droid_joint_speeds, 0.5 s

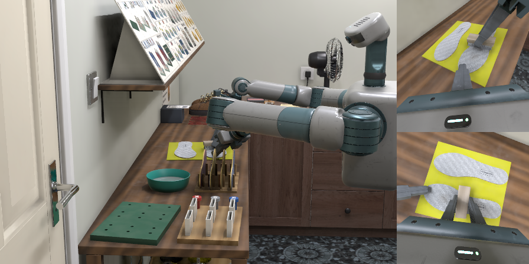R joints 72 62 -63 91 82 -75 -1, 702 -435 847, 38 20 -90, 46 -89 -1, 33. L joints 92 -11 -106 84 40 -56 84, 658 -314 835, 64 -45 -63, -57 -82 0, 0. Torso joints 566. Base. Camera -56 1879 1446, 33 -92 -22, -94 -34 -1

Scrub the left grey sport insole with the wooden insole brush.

[0.00, -0.02, 0.03, -0.20, 0.04, -0.02, -0.19, 1.00, 0.00, 0.00, 0.00, 0.00, 0.00, 0.00, 0.00, 1.00, 0.000, 0.000, 0.000, 0.000]
